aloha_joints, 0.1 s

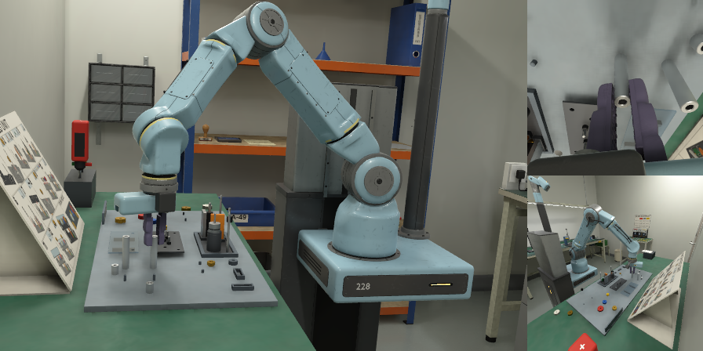R joints 96 38 32 106 -41 51 -83, 203 -478 68, 0 0 -100, 34 -94 0, 11. Torso joints 496. Base. Camera 1244 -527 383, -96 23 -18, 22 97 6
[1.673, 0.664, 0.557, 1.842, -0.720, 0.897, -1.445, 0.16, 0.496, 0.000, 0.000, 0.000]

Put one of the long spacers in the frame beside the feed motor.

[1.681, 0.641, 0.568, 1.839, -0.710, 0.925, -1.465, 0.08, 0.497, 0.000, 0.000, 0.000]
